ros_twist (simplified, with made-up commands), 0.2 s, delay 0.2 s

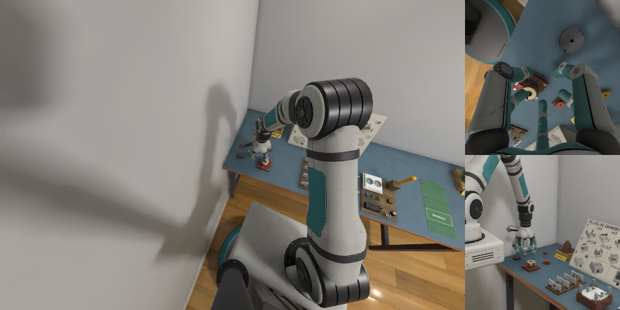R 477 293 932, -1 2 -100, 97 -22 -1, 61, tips 0 -38 147, 36 -12 147, 23 32 147, -22 31 147, -37 -12 146. Base. Camera 2 218 1738, 44 21 -87, 43 -90 0

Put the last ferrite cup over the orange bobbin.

twist: {linear: {x: -0.003, y: 0.138, z: -0.008}, angular: {x: -0.03, y: 0.00, z: 0.64}}
gripper: {position: 0.062}
thumb: {thumb_x: 0.000, thumb_y: 0.000, thumb_z: 0.000}
index: {index_x: 0.000, index_y: 0.000, index_z: 0.000}
middle: {middle_x: 0.000, middle_y: 0.000, middle_z: 0.000}
ring: {ring_x: 0.000, ring_y: 0.000, ring_z: 0.000}
little: {little_x: 0.000, little_y: 0.000, little_z: 0.000}
cmd_vel: {linear: {x: 0.000, y: 0.000}, angular: {z: 0.00}}
